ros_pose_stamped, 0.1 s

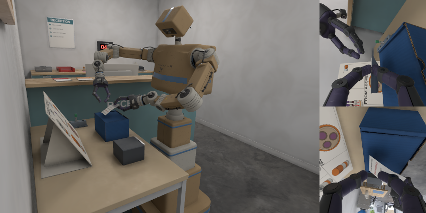R 480 -117 202, 12 59 -80, -99 3 -13, 17, tips 0 -17 146, 0 17 147. L 421 -51 180, 64 -72 -26, -36 1 -93, 0, tips 0 4 145, 0 -7 146. Base. Camera 872 1028 494, -56 -79 -26, -82 57 4
right_pose: {position: {x: 0.4803, y: -0.1173, z: 0.2019}, orientation: {x: -0.675, y: 0.668, z: 0.172, w: 0.264}}
right_gripper: {position: 0.0167}
right_thumb: {thumb_x: 0.0000, thumb_y: -0.0168, thumb_z: 0.1460}
right_index: {index_x: 0.0000, index_y: 0.0166, index_z: 0.1466}
left_pose: {position: {x: 0.4212, y: -0.0508, z: 0.1800}, orientation: {x: -0.379, y: 0.696, z: -0.593, w: 0.140}}
left_gripper: {position: 0.0000}
left_thumb: {thumb_x: 0.0000, thumb_y: 0.0040, thumb_z: 0.1448}
left_index: {index_x: 0.0000, index_y: -0.0072, index_z: 0.1458}
base: {forward: 0.0000, left: 0.0000, turn_left: 0.000}

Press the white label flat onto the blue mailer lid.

right_pose: {position: {x: 0.4831, y: -0.1096, z: 0.1965}, orientation: {x: -0.677, y: 0.665, z: 0.174, w: 0.263}}
right_gripper: {position: 0.0164}
right_thumb: {thumb_x: 0.0000, thumb_y: -0.0162, thumb_z: 0.1457}
right_index: {index_x: 0.0000, index_y: 0.0171, index_z: 0.1464}
left_pose: {position: {x: 0.4194, y: -0.0515, z: 0.1725}, orientation: {x: -0.389, y: 0.697, z: -0.588, w: 0.128}}
left_thumb: {thumb_x: 0.0000, thumb_y: -0.0090, thumb_z: 0.1374}
left_index: {index_x: 0.0000, index_y: 0.0138, index_z: 0.1341}
